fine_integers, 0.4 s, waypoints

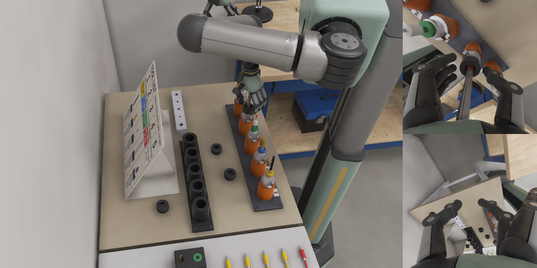R 417 -369 1135, 0 1 -100, -100 1 0, 30, tips 0 -24 145, 23 103 129, 0 23 147, -23 99 133. L 257 -25 1011, -7 5 -100, 82 -57 -9, 50, tips 0 34 145, 23 -33 147, 0 -34 147, -23 -34 147. Base. Camera 289 984 1951, 9 -66 -74, -99 -15 1
41669,-36939,113454,-22113,22311,110,3012,0,-2450,14530,2303,10277,12908,0,2333,14690,-2303,9880,13252,25668,-2476,101123,-27126,-14222,597,5049,0,3449,14489,2303,-3329,14663,0,-3370,14651,-2303,-3372,14681,0,0,0

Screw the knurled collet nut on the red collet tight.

41606,-37004,113428,-22110,22310,109,2958,0,-2441,14537,2303,10217,12953,0,2291,14643,-2303,10252,12888,25626,-2525,101148,-18442,-24633,1018,5072,0,3487,14494,2303,-3268,14589,0,-3384,14647,-2303,-3361,14687,-19,5,-2
